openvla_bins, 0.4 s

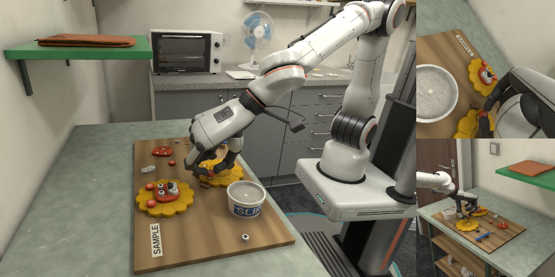R 3 87 642, -14 77 63, -93 11 -35, 4, tips 24 48 155, 25 83 157, 9 63 92, -14 60 82, -31 58 74. Base. Camera 391, 4 -90 -43

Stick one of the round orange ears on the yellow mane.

127 133 134 126 128 129 1 128 128 128 128 128 128 128 128 130 128 128 129 128 127 130 128 128 128
